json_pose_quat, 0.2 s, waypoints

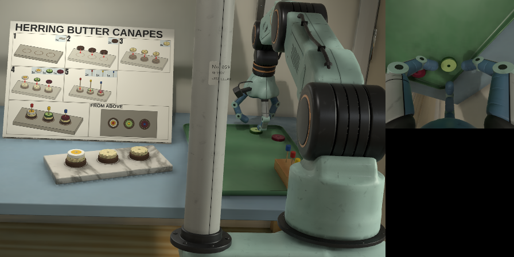R 702 -31 26, 9 0 -100, 99 10 9, 47, tips 0 -32 133, 27 16 133, -28 16 132. Base. Camera -916 326 604, 93 -11 -34, -9 -99 7
{"arm": {"position": [0.702, -0.031, 0.026], "rotation": [0.037, 0.668, 0.742, 0.030], "gripper": 0.047, "thumb": [0.000, -0.032, 0.133], "index": [0.027, 0.016, 0.133], "middle": [-0.028, 0.016, 0.132]}, "base": [0.000, 0.000, 0.000]}

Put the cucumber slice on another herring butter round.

{"arm": {"position": [0.702, -0.030, 0.023], "middle": [-0.027, 0.016, 0.133]}}
